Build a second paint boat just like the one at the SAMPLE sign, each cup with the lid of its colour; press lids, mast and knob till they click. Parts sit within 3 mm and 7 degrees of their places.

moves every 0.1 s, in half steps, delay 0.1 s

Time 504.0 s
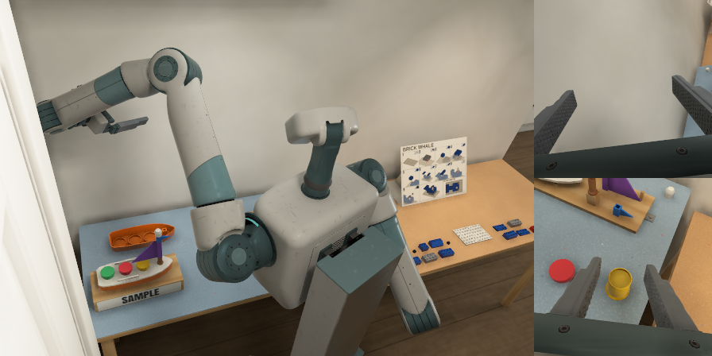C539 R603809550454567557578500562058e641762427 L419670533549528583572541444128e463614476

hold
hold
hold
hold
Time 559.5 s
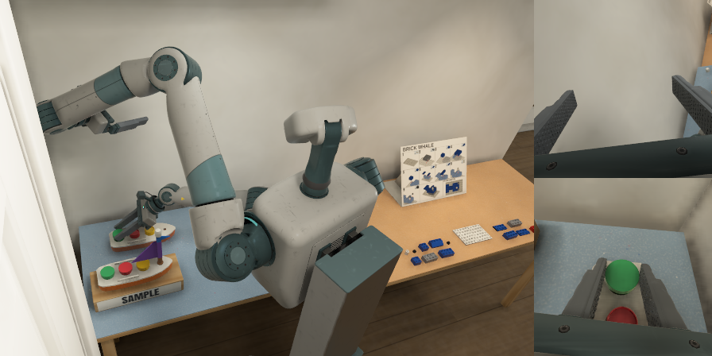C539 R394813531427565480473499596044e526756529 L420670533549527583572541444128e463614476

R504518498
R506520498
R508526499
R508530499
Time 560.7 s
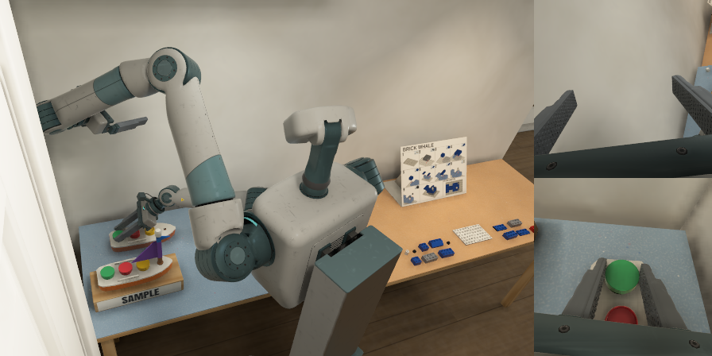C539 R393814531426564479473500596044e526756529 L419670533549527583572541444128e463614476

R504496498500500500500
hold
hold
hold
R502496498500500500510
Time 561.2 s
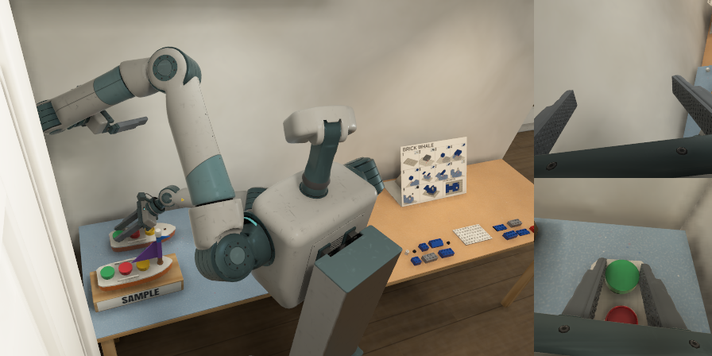C539 R393814531426564479473500596044e526756529 L419670533549527583572541444128e463614476

R502496498500500500508
hold
hold
R506494500
R520480503500500496500
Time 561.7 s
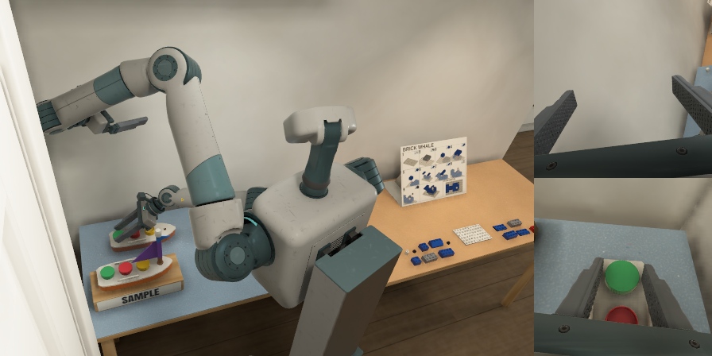C539 R393814531426564479473500596052e526756529 L419670533549527583572541444128e463614476

R540462507
R572458507502502496500
R606464506500504498500
R632480503500506500500
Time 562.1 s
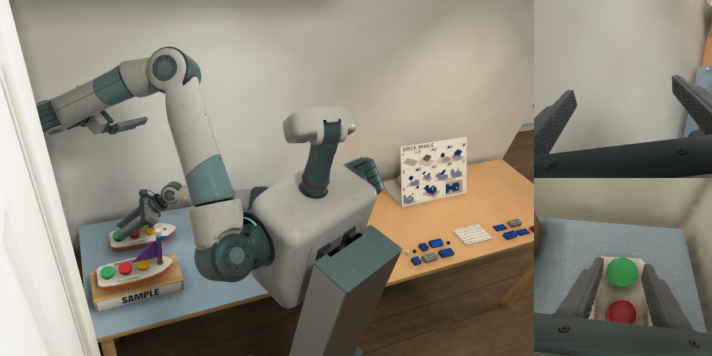C539 R399810532427566480473500596052e535760534 L419670533549527583572541444128e463614476

R648492503500506500512
R656502501500506500500
R658506501500506500500e651554515
R658508501498506500500
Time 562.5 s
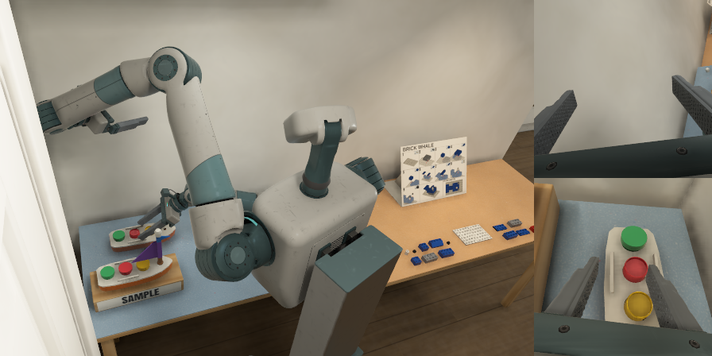C539 R418808533427566483477499597064e553768539 L419670533549527583572541443128e463614476

R658508501498508500500
R658508501498508500500
R658508501500508500500
R658510503500506500500
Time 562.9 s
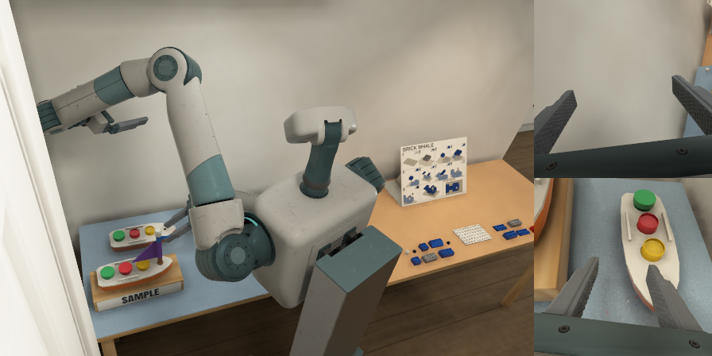C539 R443810533426566486481500598064e577775539 L419670533549527583572541444128e463614476

R658510503500506498500
R658508503498506498500
R656508501498508498500
R656508501500508500500
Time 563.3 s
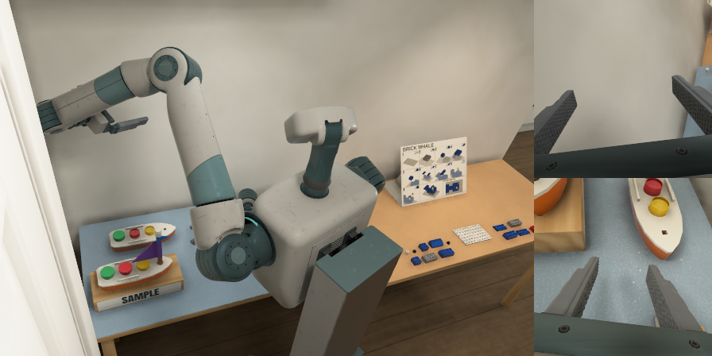C539 R467811534426566489485500599064e602776539 L420670533549527583572541443128e463614476

R656508501500508500500
R656508503500506500500
R656506501500506500500
R654506501500506500500
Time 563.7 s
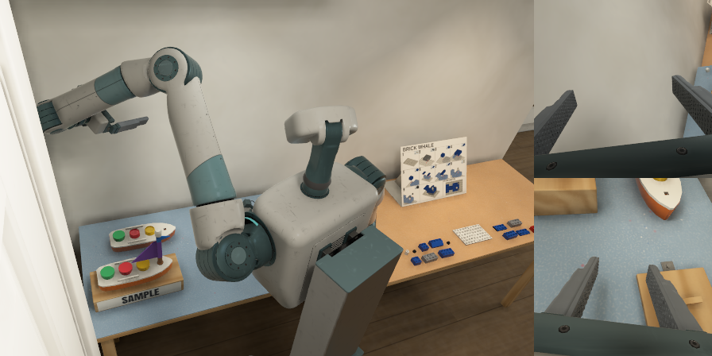C539 R495813535426567492490500599064e633768536 L420670533549528583572541443128e463614476

R654506501500508500500
R654508501500508498500e639400492
R654508501500508498500
R654508503500508498500
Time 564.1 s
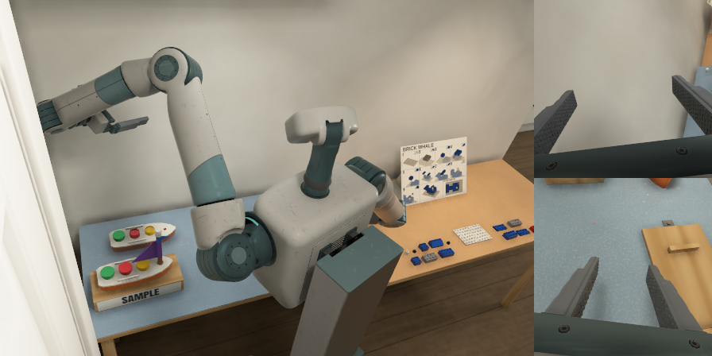C539 R519814536426567496494500600064e656754533 L420670533549528582572541443128e463614476

R654506503500508500500
R654506501500508500500
R652506501500506500500
R646506500500506500500
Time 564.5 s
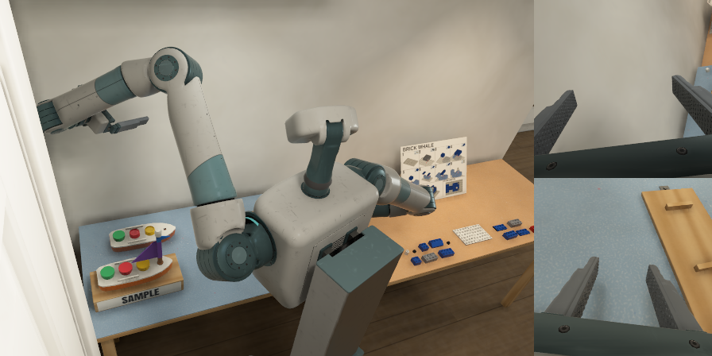C539 R541815536426567498498500600064e670739532 L420670533549528582572541443128e463614476

R640506502500506500500
R636506502500508500500
R634506500
R618512498500506498500
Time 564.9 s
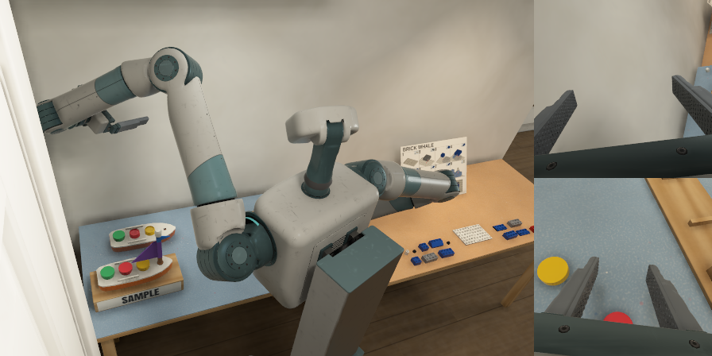C539 R563817537426567501502501600064e681720530 L420670533549528583572541443128e463614476

R592522499
R560524500502504498500
R532518500
hold
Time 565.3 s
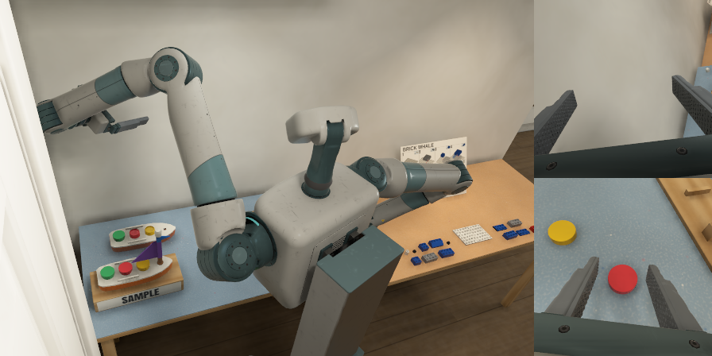C539 R580819537426568503504501600064e685710529 L420670533549528583572541444128e463614476

hold
hold
hold
hold
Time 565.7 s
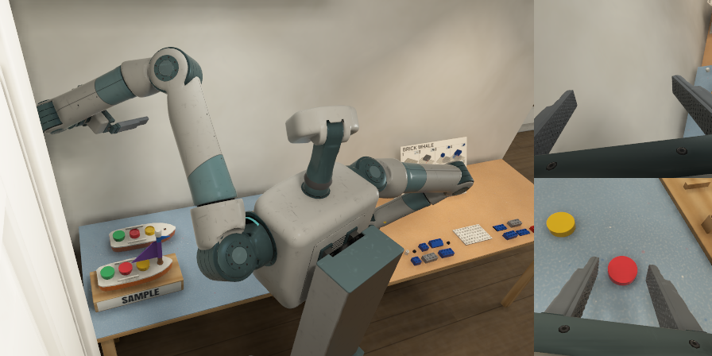C539 R582821537427568504505500600064e685710528 L420670533549528583572541444128e463614476

hold
R496500496
hold
hold
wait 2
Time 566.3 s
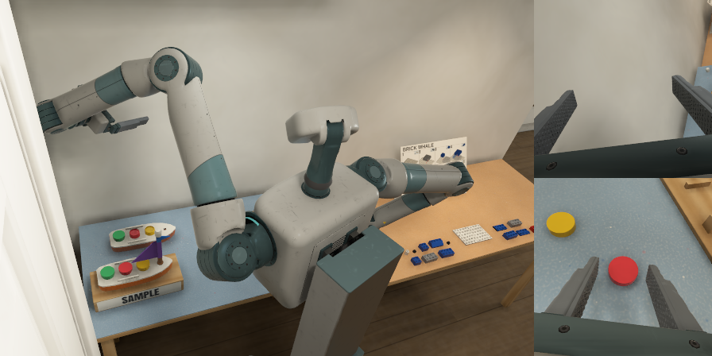C539 R581821537427568504505500600064e685711527 L420670533549528583572541444128e463614476

R490510499
R480522503
R474532504
R474530502
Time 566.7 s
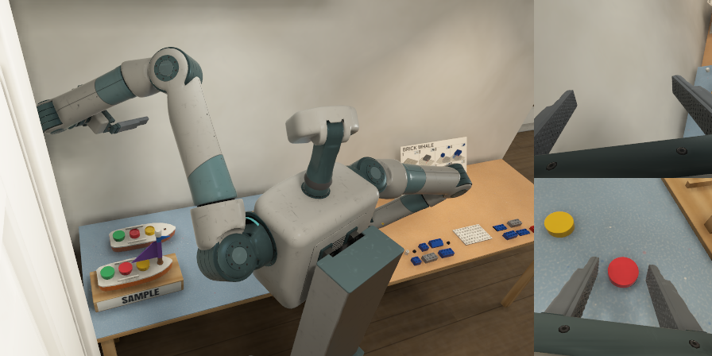C539 R579824538427568504505500600064e684714528 L420670533549528583572541444128e463614476

R482520501
hold
hold
hold
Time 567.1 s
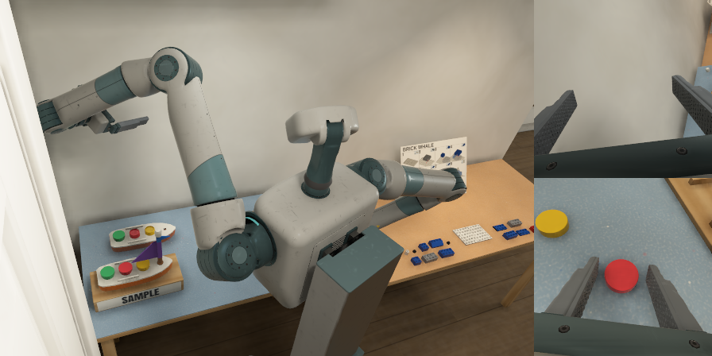C539 R577827538427568504505500600064e683718528 L420670533549528583572541444128e463614476

hold
R500498496500500500469
hold
hold
hold
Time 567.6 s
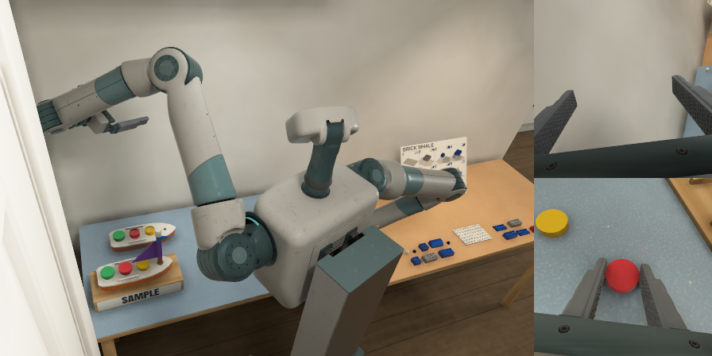C539 R577827538427568504505500600044e683718528 L420670533549528583572541444128e463614476

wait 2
R488472499
R470450498
R434438497500498500500e498512494
R398444495500496500500e485552491
